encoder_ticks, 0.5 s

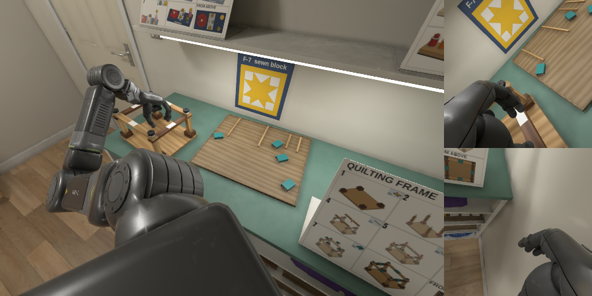R joints 118 101 -112 137 -105 82 -133, 277 -376 204, -25 4 -97, 95 -16 -26, 96, tips 15 -12 123, 21 106 124, 4 106 125, -13 107 122, -28 104 102. L joints -47 37 93 103 78 -92 -28, 75 665 202, 0 0 -100, -95 -30 0, 43, tips 15 -18 124, 24 -76 126, 6 -76 126, -10 -40 66, -22 -39 59. Torso joints 366. Base. Head 62 46. Camera 26 72 619, 33 62 -72, 88 -47 0
3396,3195,770,3606,848,2984,533,96,15,-12,123,21,106,124,4,106,125,-13,107,122,-28,104,102,1513,2467,3109,3214,2935,1007,1733,43,15,-18,124,24,-76,126,6,-76,126,-10,-40,66,-22,-39,59,366,0,0,2048,2754,2569

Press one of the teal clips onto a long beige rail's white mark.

3396,3198,770,3608,847,2984,533,96,15,-12,123,21,106,124,4,106,125,-13,107,122,-28,104,102,1593,2568,2885,3281,2685,1106,2153,42,15,-18,125,24,-75,125,6,-76,126,-10,-40,65,-21,-39,59,366,0,0,2048,2754,2569
